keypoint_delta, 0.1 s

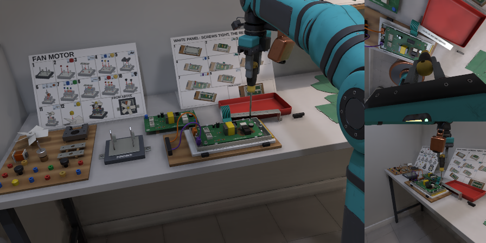R 197 344 888, -2 100 2, 69 0 72, 31. Camera 566, -4 50 87, 100 8 0

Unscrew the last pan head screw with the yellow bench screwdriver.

R502509500520499520474499479
